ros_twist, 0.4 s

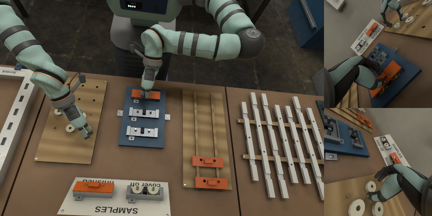R 604 -153 39, 0 0 -100, 83 56 1, 42, tips 13 12 104, 20 66 106, 5 67 105. L 451 41 45, 1 1 -100, -100 4 -1, 9, tips 13 -28 104, 20 -50 105, 5 -50 105. Camera 816 52 677, -44 8 -90, -5 99 11

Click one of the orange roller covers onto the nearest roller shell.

right_twist: {linear: {x: 0.004, y: -0.001, z: -0.036}, angular: {x: 0.00, y: 0.00, z: 0.00}}
right_gripper: {position: 0.030}
right_thumb: {thumb_x: 0.000, thumb_y: 0.016, thumb_z: 0.000}
right_index: {index_x: 0.000, index_y: -0.018, index_z: 0.000}
right_middle: {middle_x: 0.000, middle_y: -0.017, middle_z: 0.000}
left_twist: {linear: {x: -0.002, y: -0.003, z: 0.037}, angular: {x: 0.00, y: 0.00, z: 0.00}}
left_gripper: {position: 0.011}
left_thumb: {thumb_x: -0.001, thumb_y: 0.033, thumb_z: 0.009}
left_index: {index_x: 0.002, index_y: -0.017, index_z: 0.004}
left_middle: {middle_x: 0.002, middle_y: -0.019, middle_z: 0.006}
